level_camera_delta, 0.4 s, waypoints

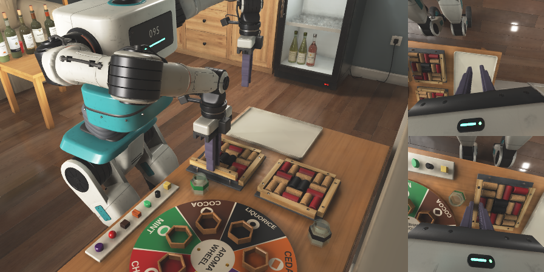R 20 611 785, 0 100 0, 52 0 86, 15. L 141 500 1107, 0 100 0, 32 0 95, 23. Base. Camera 668, -1 55 84, 100 1 0

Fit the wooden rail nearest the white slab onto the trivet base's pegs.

R501505500500500500498 L500500500 B500500500
